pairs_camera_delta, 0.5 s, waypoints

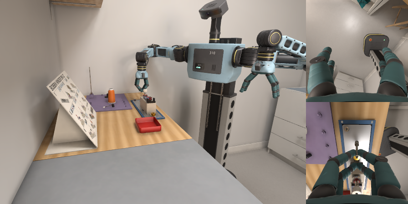R -79 -86 1312, -1 96 29, 95 -8 30, 0, tips 18 -8 131, 19 8 131, -19 6 130, -19 -5 130. L 465 -46 827, -2 96 29, -71 -22 67, 112, tips 19 66 131, 19 -66 131, -19 -66 131, -19 66 131. Base. Camera 406, 2 -96 -29

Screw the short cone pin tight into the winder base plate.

R: position x=-21 y=-3 z=+7 rotation rx=-1.1 ry=+73.7 rz=+22.7 grip=+1 thumb thumb_x=+1 thumb_y=+11 thumb_z=-5 index index_x=+0 index_y=-17 index_z=-8 middle middle_x=+0 middle_y=-14 middle_z=-7 ring ring_x=+0 ring_y=+14 ring_z=-7 | L: position x=+0 y=+0 z=+0 rotation rx=+0.0 ry=+0.0 rz=+0.1 | base forward=+0 left=+0 turn_left=+0.0
